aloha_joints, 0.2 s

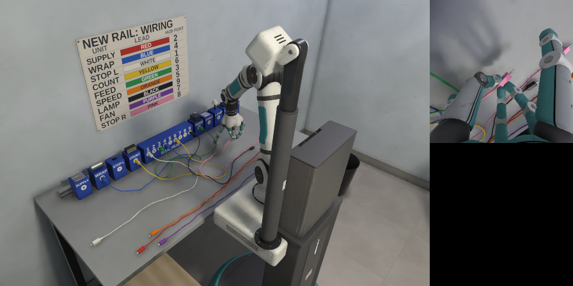R joints 28 15 116 -11 45 168, 470 -255 56, 0 -16 -99, -99 14 -2, 9, tips 0 -12 146, 97 -31 141, 7 10 147, -7 10 146, -98 -32 141. Torso joints 543. Base. Camera -408 812 969, 57 -60 -57, -72 -69 1
[0.485, 0.269, 2.017, -0.198, 0.790, 2.937, 0.06, 0.000, -0.012, 0.146, 0.097, -0.031, 0.141, 0.007, 0.010, 0.147, -0.007, 0.010, 0.146, -0.098, -0.032, 0.141, 0.543, 0.000, 0.000, 0.000]

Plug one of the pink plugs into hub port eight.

[0.477, 0.230, 2.018, -0.169, 0.810, 2.861, 0.00, 0.000, -0.005, 0.142, 0.092, -0.030, 0.144, 0.003, 0.004, 0.143, -0.004, 0.006, 0.143, -0.096, -0.031, 0.142, 0.543, 0.000, 0.000, 0.000]
